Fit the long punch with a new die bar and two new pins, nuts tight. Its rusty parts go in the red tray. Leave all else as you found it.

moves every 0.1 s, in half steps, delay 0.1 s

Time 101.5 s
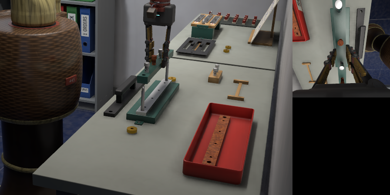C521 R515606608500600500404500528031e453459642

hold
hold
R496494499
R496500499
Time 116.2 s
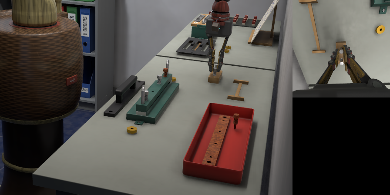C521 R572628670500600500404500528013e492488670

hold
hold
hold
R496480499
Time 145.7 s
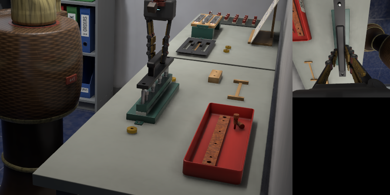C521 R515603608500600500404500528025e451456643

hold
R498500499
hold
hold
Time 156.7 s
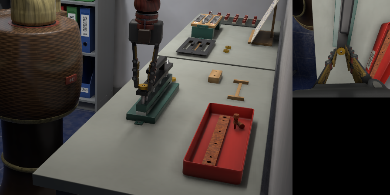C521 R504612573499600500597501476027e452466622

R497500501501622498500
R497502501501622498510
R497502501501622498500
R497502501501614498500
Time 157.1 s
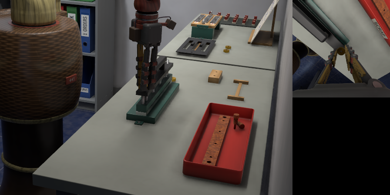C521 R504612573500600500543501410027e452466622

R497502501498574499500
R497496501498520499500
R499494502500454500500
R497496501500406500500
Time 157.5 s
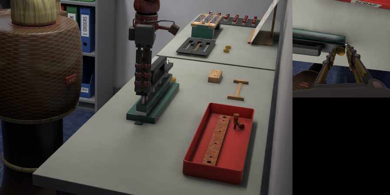C521 R504613572500600500491500400037e452466622

R497498501500384500500
R497498501500378500500
R499496502500378500500
R499496502498378499500
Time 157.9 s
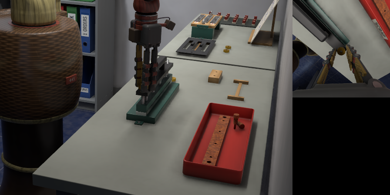C521 R504613572500600500563500422037e451466622

R497496501498378499500
R497496501499380502500
R500496500499380502500
R500498500500378500500
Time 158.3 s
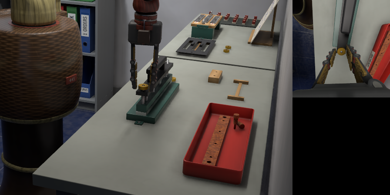C521 R504612573500600500600500501037e451466622

R497498501500378500500
R497496501500380500500
R497496501498380499500
R497498501498378499500
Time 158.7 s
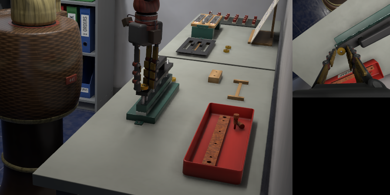C521 R504613572500600501562500578037e451466622

R497498501497378501500
R499496502499378502500
R499496502499380502500
R499496502500380500500
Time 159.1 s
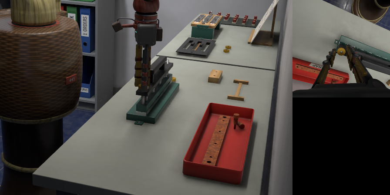C521 R504613573500600500478500597037e451466622

R497496501500378500500
R497496501498378499500
R499498502498380499500
R499498502500380500484
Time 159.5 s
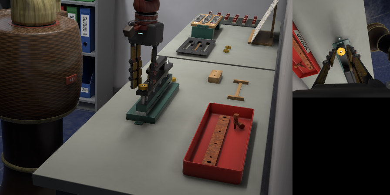C521 R504612572500600500410500544037e451466622

R500496500499378502500
R498496499500386500500
R497496501500428500500
R497498501500482500500
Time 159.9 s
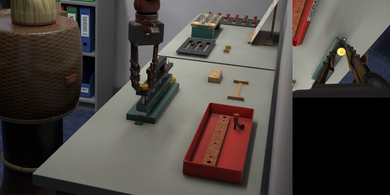C521 R504613572500600500409500459032e451467622

R497498503500546500500
R497498501500596500500
R497498501500618500492
R497498503501622498500
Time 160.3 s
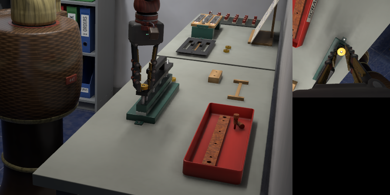C521 R504613572500600500402500481027e452467622

R497498503501620498500
R497498503501620498500
R497498503501622498500
R499498504501622498500
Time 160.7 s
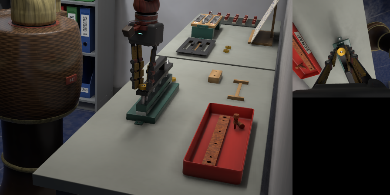C521 R504613572500600500424500565027e451466622

R499498504501622498500
R499498502501622498500
R499498502501620498500
R499498502501620498500
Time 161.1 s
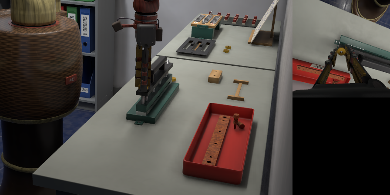C521 R504613572500600500503500600027e451466622

R499498502501622498500
R499498502501622498500
R499498502501622498500
R500498500501622498500
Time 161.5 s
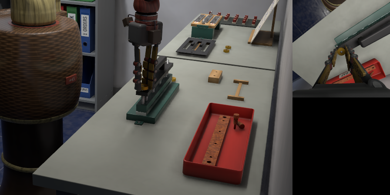C521 R504613573499600500580501560027e452467623

R500498500501620496500
R500498500501620496500
R500498500501622498500
R500498500499622497500
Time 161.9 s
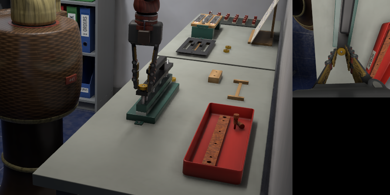C521 R504613573499600500597501476027e452467622

R500498500499622497500
R498498499501622498510
R498498499501622498500
R498498499498612499500
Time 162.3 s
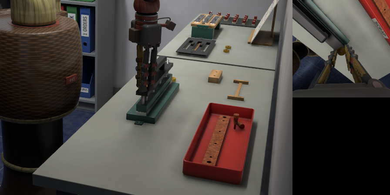C521 R504613573500600501542501409027e452467622

R498496499498572499500
hold
R497496501500504500500
hold
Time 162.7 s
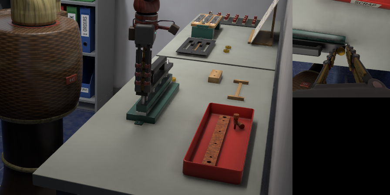C521 R504613572500600500489500401037e451467622

hold
hold
R497498501500450500500
R497498501500400500500
R497498501500380500500
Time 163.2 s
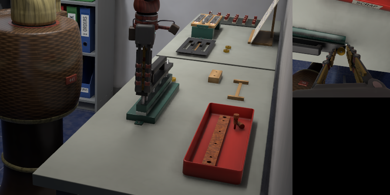C521 R504613573500600500502500400037e451467622

R499496502500380500500
R499496502500380500500
R497496501498378499500
R497496501498378499500
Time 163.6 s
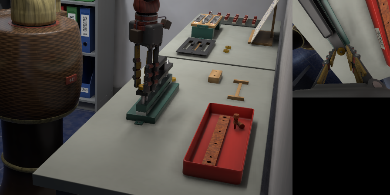C521 R504613573500600500579500438037e451467622

R497496501499378502500
R500498500499380502500
R500498500500380500500
R497498501500378500500
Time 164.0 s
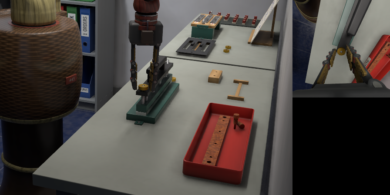C521 R504613573500600500597500523037e451467622

R497496501500378500500
R497496501498380499500
R499496502498380499500
R497498501497378501500
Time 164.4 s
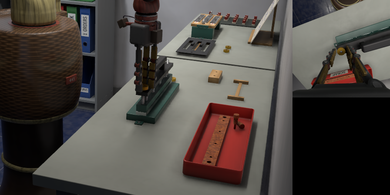C521 R504613572500600500543500590037e451467622

R499498502499378502500
R499496502499378502500
R500496500500380500500
R497496501500380500500
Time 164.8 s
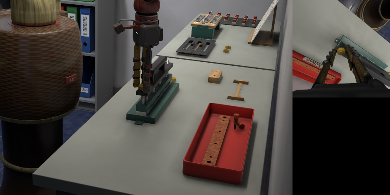C521 R504613573500600500457500590037e452467622

R497498501498378499500
R497496501498378499500
R497496501500380500484
R499496502500380500500
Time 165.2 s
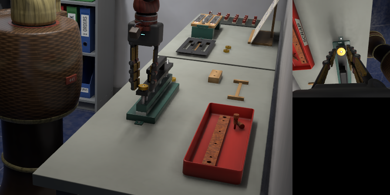C521 R504613573500600500403500523037e451467622

R499498502500386500500
R497498501498428499500
R497496501498482499500
R497496501500546500500
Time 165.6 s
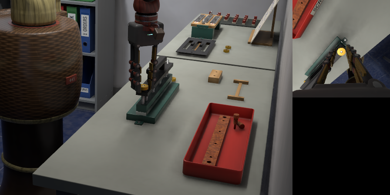C521 R504613572500600500413500451034e451467622

R499496502500594500500
R500496500500616500500
R500496500501620498492
R498496499501622498500
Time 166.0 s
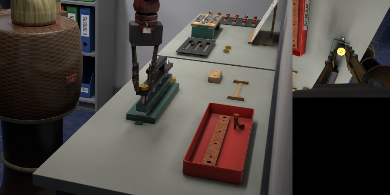C521 R504613573500600500400500503027e451467623

R498496499501622498500
R497496501501622498500
R497496501501622498500
R497496501501622498500
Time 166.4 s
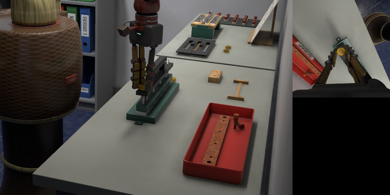C521 R504613573500600500440500580027e452467622

R497496501501622498500
R497496501501622498504
R497496501501620498500
R497496501501620498500
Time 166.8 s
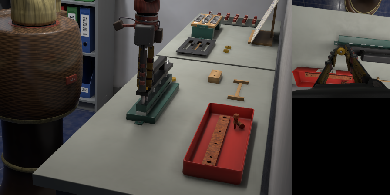C521 R504613573499600500525500597027e452467622

R497496501501622498500
R497496501501622498500
R497496501501622498500
R497496501501622498500
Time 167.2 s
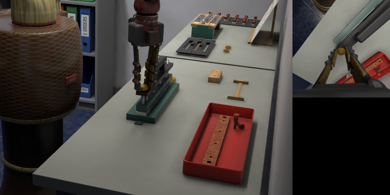C521 R504613572499600500591501541027e452467622

R497496501501622498500
R497496501499620497500
R499496502499620497500
R499496502499622497500
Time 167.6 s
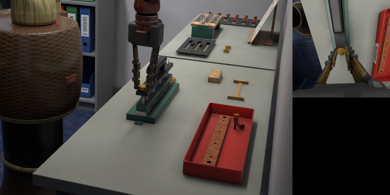C521 R504613572499600500589501455027e452467622

R499496502499622497510
R499496502499622497500
R499496502499612497500
R499496502499572497500
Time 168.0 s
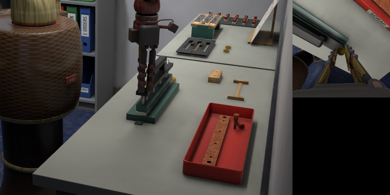C521 R504613573499600500521501402027e452467622

R499496502499520497500
R497496501498454499500
R497496501500404500500
R499496502500382500500
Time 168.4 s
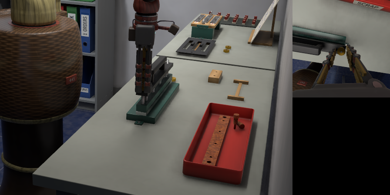C521 R504613573500600500503500400037e451467622

R500498500500380500500
R497498501497378501500
R497496501498378499500
R497496501500380500500
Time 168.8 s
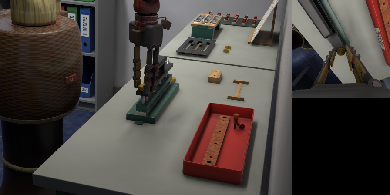C521 R504613572500600500579500439037e451467622

R498496499499380502500
R500498500499378502500
R499498502500378500500
R497498501500380500500
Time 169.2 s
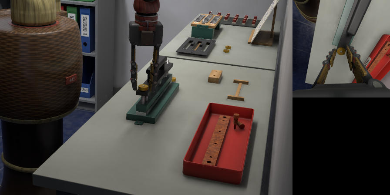C521 R504613572500600500597500523037e452467622

R497496501500380500500
R497496501498378499500
R497496501498378499500
R497496501499378502500
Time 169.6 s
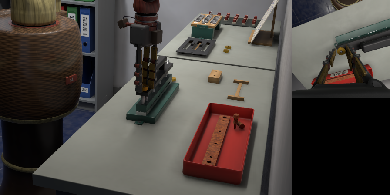C521 R504613572500600500543500590037e451467622

R499496502499380502500
R499498502498380499500
R499498502498378499500
R497496501500378500500
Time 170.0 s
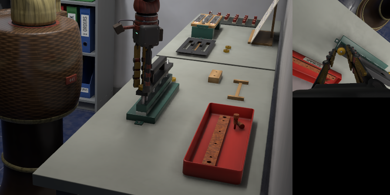C521 R504613573500600500457500590037e451467622

R499496502499380502500
R497498501499380502500
R499498502500378500484
R497496501500378500500
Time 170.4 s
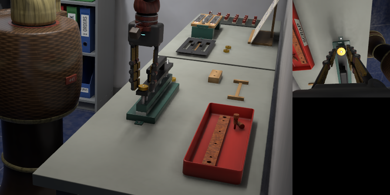C521 R504613573499600500403499523037e452467622

R497496501498388499500
R497496501498428499500
hold
R500496500500496500500
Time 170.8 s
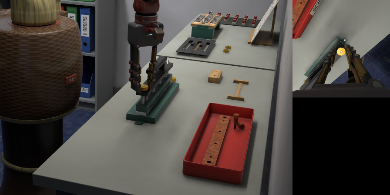C521 R504613573500600500413500451032e451467623

hold
hold
R498496499500500500492
hold
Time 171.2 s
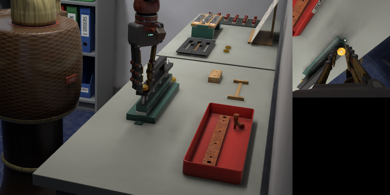C521 R504613573500600500414500449027e451467622

hold
R498496499500550500500
R498496499500600500500
R497496501501620498500
R497496501501622498500
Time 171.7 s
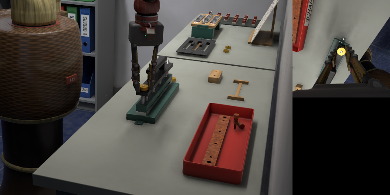C521 R504613573500600500400500492027e452467622

R497496501501622498500
R497496501500622500500
R497496501500622500500
R497496501501622498500
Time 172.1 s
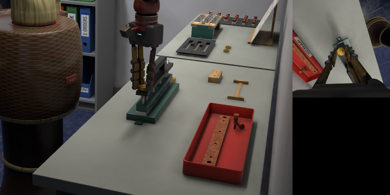C521 R504613572500600500432500573027e451467622

R497496501501622498500
R497496501501622498500
R497496501500620500500
R497496501503620499500
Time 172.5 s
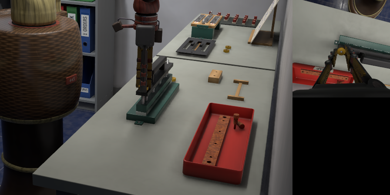C521 R504613572500600500514500599027e451467622

R499496502503622499500
R499496502501622498500
R499496502501622498500
R499496502501622498500
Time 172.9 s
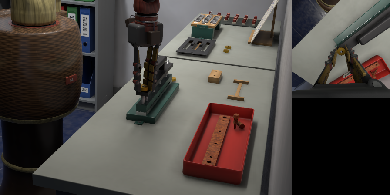C521 R504613572500600500586500551027e451467622

R499496502501622498500
R499496502501620498500
R499496502501620498500
R499496502501622498500
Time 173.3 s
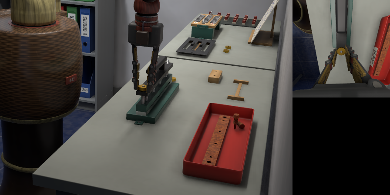C521 R504613572499600500594501465027e452467622

R499496502501622498500
R499496502499622497510
R499496502499622497500
R500496500501612498500
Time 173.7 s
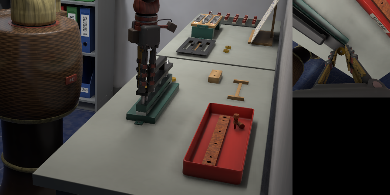C521 R504613573500600500531500405027e452467622

R500496500500572500500
R499496502500518500500
R497498503500454500500
R497498501500406500500
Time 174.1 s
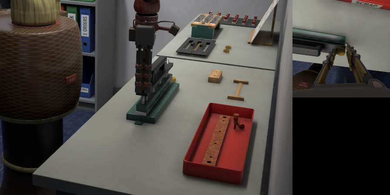C521 R504613573500600500495500400037e452467622

R497496501500384500500
R497498501500378500500
R497498501498378499500
R497498501498378499500
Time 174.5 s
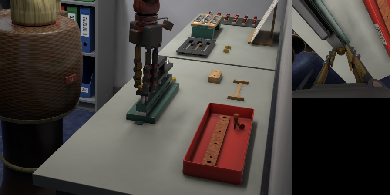C521 R504614572500600500572500430037e451467622

R499496502499378502500
R499496502499380502500
R499496502500380500500
R497496501500378500500
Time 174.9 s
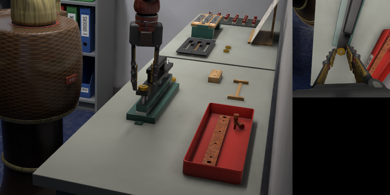C521 R504614573500600500599500512037e452467622

R498496499500378500500
R497496501498380499500
R497498501498380499500
R497498501499378502500
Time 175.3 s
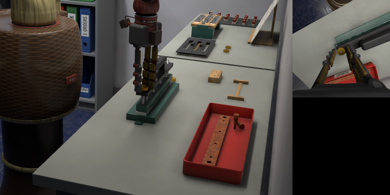C521 R504613573500600500553500585037e451467622

R500496500499378502500
R500496500500378500500
R497498501500380500500
R497498503498380499500
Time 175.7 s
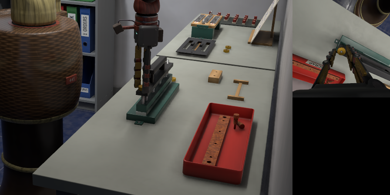C521 R504613572500600501467499594037e452467622

R499496504498378499500
R499496502498378499500
R500496500499380502500
R498496499499380502481
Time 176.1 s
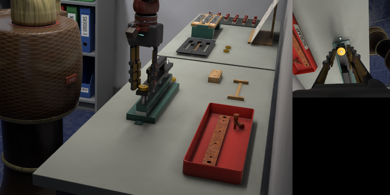C521 R504614573500600500406500534037e451467622

R499496502500378500500
R497498503500386500500
R497498501500428500500
R497496501500482500500
